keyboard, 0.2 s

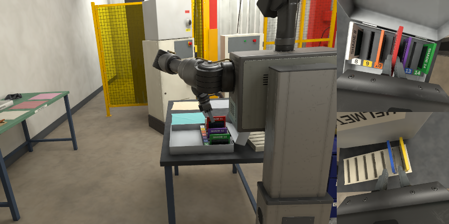R 531 536 1504, -57 82 -5, -8 0 100, 28. L 228 529 1432, 34 94 -2, -4 -1 -100, 9. Base. Camera 662, -2 31 95, 100 6 0

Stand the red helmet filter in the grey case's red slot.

L> d1 f9 x3
